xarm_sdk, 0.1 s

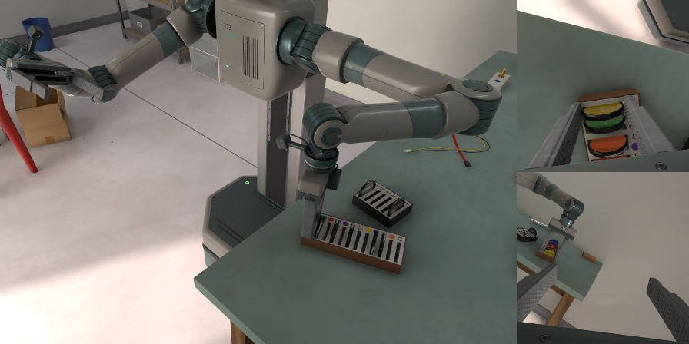R 656 11 282, -13 99 -7, 91 14 40, 128. L 401 511 43, 0 0 -100, -93 -37 0, 59. Camera 949 868 691, -57 -55 -62, -70 72 1
right.set_servo_cartesian([655.8, 10.6, 281.7, 100.2, -66.3, 177.9])
right.set_gripper_position(850)
left.set_servo_cartesian([400.9, 510.9, 42.5, 179.9, -0.2, -68.1])
left.set_gripper_position(391)

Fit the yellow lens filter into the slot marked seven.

right.set_servo_cartesian([656.2, 10.9, 281.4, 100.1, -66.2, 178.0])
left.set_servo_cartesian([401.0, 511.0, 41.4, 179.8, -0.2, -68.0])
left.set_gripper_position(517)
